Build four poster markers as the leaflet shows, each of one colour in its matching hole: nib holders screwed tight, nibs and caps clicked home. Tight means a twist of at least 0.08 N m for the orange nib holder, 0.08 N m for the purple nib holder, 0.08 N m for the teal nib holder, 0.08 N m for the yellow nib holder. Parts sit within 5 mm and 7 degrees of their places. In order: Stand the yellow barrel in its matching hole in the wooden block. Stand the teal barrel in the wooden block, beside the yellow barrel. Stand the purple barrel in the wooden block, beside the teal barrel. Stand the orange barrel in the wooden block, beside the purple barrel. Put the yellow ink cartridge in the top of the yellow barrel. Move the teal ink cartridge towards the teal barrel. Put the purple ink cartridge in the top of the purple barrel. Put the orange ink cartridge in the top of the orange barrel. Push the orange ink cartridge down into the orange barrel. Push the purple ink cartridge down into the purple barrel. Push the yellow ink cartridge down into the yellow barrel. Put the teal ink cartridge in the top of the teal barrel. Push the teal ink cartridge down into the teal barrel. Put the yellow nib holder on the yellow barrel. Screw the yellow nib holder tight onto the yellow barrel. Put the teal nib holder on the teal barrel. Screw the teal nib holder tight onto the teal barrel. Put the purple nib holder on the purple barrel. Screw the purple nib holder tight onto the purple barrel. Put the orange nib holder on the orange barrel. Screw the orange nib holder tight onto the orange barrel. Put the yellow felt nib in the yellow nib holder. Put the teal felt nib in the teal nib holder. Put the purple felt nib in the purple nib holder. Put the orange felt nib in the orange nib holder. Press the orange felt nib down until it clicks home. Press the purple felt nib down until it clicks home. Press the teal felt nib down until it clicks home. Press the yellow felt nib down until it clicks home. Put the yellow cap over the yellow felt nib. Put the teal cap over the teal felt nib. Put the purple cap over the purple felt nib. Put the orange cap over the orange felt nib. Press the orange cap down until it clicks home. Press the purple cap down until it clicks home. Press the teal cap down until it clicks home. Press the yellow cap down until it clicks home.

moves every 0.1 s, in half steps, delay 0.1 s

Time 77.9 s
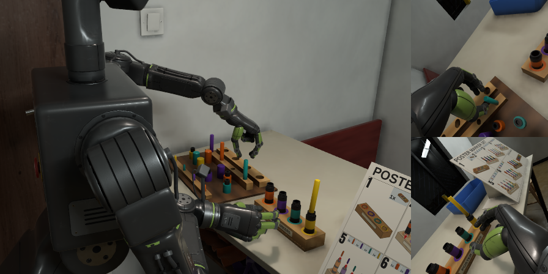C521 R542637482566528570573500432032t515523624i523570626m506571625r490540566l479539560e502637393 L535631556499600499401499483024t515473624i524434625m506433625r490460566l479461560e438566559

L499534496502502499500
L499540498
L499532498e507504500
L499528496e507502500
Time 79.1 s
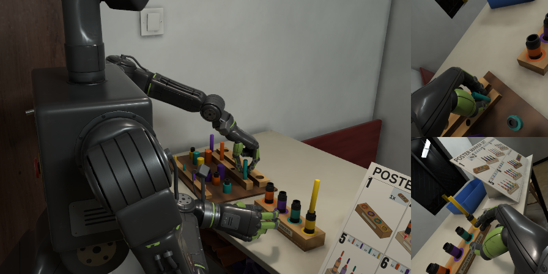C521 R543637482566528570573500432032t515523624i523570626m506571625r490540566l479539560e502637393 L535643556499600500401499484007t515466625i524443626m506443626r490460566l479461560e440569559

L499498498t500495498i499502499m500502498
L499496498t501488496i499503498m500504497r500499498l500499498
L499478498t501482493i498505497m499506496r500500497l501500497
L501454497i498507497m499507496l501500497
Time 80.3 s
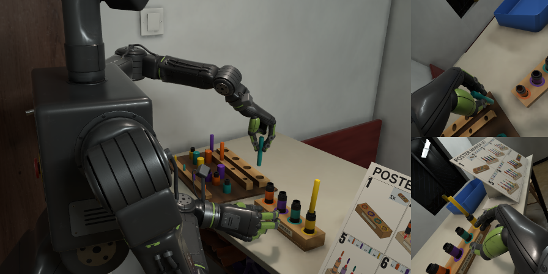C521 R543637482566528570573500431032t515523624i523570626m506571625r490540566l479539560e502637393 L546616533498600499405498468004t516463624i524444625m505444625r491459558l479460553e454562558

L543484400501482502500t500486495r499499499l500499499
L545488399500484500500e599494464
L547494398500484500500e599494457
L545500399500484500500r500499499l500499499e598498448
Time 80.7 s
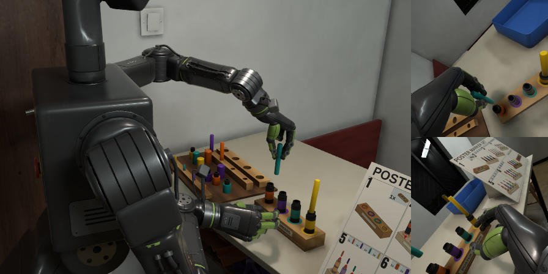C521 R543637482566528570573500431032t515523624i523570626m506571625r490540566l479539560e502637393 L556614512498600500410498456004t515463624i524444625m505444625r490459557l478459552e475561550

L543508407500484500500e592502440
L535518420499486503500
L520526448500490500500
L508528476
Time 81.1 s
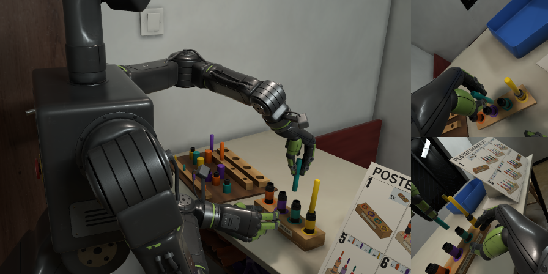C521 R543637482566528570573500431032t515523624i523570626m506571625r490540566l479539560e502637393 L564618496497600500415497447004t515463624i524445625m505444625r490458556l478458551e491563539

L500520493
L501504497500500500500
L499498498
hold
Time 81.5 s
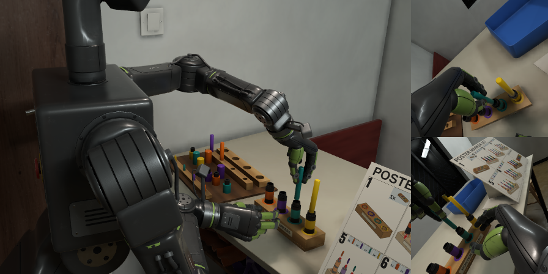C521 R542637482566528570573500432032t515523624i523570626m506571625r490540566l479539560e502637393 L564621495497600500416497446004t515463624i524445625m505444625r490458556l478458551e492564538

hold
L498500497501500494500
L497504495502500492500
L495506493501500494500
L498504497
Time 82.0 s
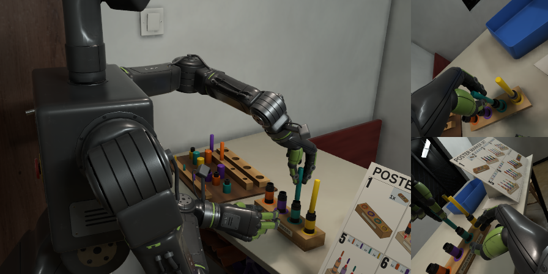C521 R543637482566528570573500432032t515523624i523570626m506571625r490540566l479539560e502637393 L564622495501600500416501447004t515463624i524445625m505444625r490458556l478458551e491566539

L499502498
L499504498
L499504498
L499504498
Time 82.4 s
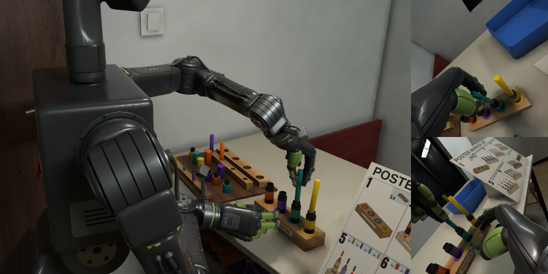C521 R543637482566528570573500431032t515523624i523570626m506571625r490540566l479539560e502637393 L564623495501600500416501446004t515463624i524445625m505444625r490458556l478458551e491566539

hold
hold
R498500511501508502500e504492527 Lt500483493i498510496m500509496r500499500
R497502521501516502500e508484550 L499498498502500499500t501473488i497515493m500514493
